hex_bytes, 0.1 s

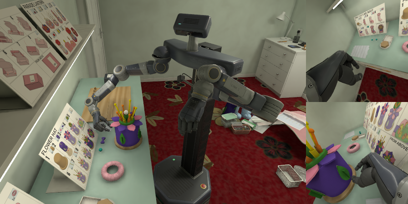R -285 834 1026, 83 50 -25, -29 0 -96, 9, tips 15 30 124, 15 64 126, 6 44 74, -9 40 66, -22 40 59. L 126 510 612, 0 100 0, 62 0 79, 6, tips 15 -31 124, 16 -62 125, 6 -43 74, -10 -40 66, -21 -39 59. Base. Camera 1730, 0 53 85, 100 0 0

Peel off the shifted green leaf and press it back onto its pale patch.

8157D984C7FC8187FAE7D800800800800800800800800800800800800800800800800800800800800800ED0800800800800800800800800800800800800800800800800800800
